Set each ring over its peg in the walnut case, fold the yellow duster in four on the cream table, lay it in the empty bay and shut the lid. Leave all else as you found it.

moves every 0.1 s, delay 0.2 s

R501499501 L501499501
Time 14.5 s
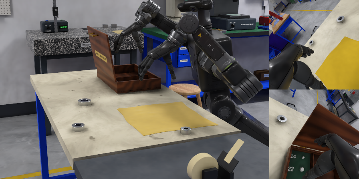C517 R489585696500600500400500498096t515488623i521606624m504606625r487607622l472604602e511546776 L518587583500600500600500502096t515512623i521394624m504394625r487393622l472396602e596593575

hold
Li501500500r500511501l500502501
Li502500500m501500500r500542494l502524507
Li502500500m502500500r502563467l506554496
Lr503551448l507561468
Ll505539455
Ll501511465
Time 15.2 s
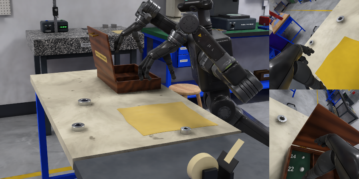C517 R490585696500600500400500498096t515488623i521606624m504606625r487607622l472604602e511546776 L518587583500600500600500502096t515512623i523395624m505394625r488437613l474423609e596593575

Ll500499484
Lr500499495l500499494
Ll501500497
Ri501500500r500489501l500498501
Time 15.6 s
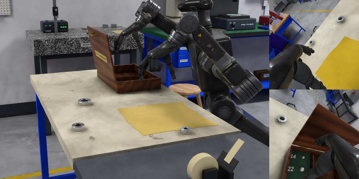C517 R490585696500600500400500498096t515488623i521606624m504606625r487607622l472604602e511546776 L518587583500600500600500502096t515512623i523394624m506394625r490461571l478461563e596593575

Ri502500500m501500500r500458494l502476507
Ri502500500m502500500r502437467l506446496
Rm502500500r503449447l507439468
Rr502477457l505461455
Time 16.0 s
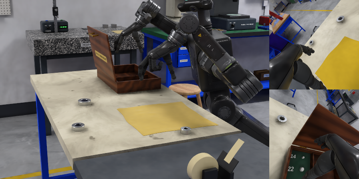C517 R490585696500600500400500498096t515488623i522605624m504606625r487590622l472598605e511546776 L518587583500600500600500502096t515512623i523394624m506394625r490460566l479461560e596593575

Rl501488465
Rr500500496l500500486
Rr500500498l501500496
R501496501r500500498l501500498 L501495501
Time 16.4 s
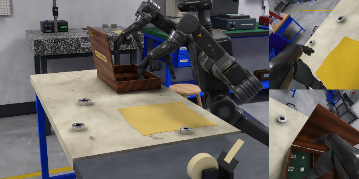C517 R490585696500600500400500498096t515488623i523606624m506606625r490540571l479538566e511546776 L518587583500600500600500502096t515512623i523394624m506394625r490460566l479461560e596593575

R502489501r500500498l501500498e502493498 L502489501e496498499
R503480501500500501500r500500498e505484498 L502480501500500501500e494491499
R503472501r500500498e508477499 L502472501e495483499
R503472502l500501499e508477498 L503471502e495480499
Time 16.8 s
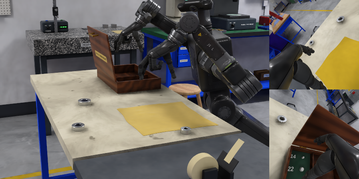C517 R490583696500600500400500498096t515488623i523606624m506606625r490540569l479538562e512546775 L518586583500600500600500502096t515512623i523394624m506394625r490460566l479461560e595593574

R501476502e506480499 L502476502e497481499
R500477501r500501499e506479499 L500476501e499480500
R499478501l500500499e506478499 L499477501e501478500
R500476501e506477498 L500475501e501476500
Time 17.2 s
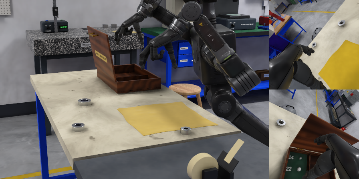C517 R491573696499600500400499498096t515488623i523606624m506606625r490540567l479539560e515537775 L519576583499600500600501502096t515512623i523394624m506394625r490460566l479461560e593586574

R500477501e506477499 L500476501e502477500
R500477501e505477499 L500477501e502477500
R499478501e505478499 L499477501e501477500
R499479501e504479499 L499479501e499480500
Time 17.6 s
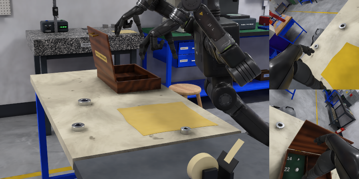C517 R490564696499600500400499498096t515488623i523606624m506606625r490540566l479539559e517528775 L519567583499600500600501502096t515512623i523394624m506394625r490460566l479461560e593577574

R498485501e502482499 L499484501e499485501
R498493501500500499500 L499492502e498494501
Le497500501
L499501501500500499500
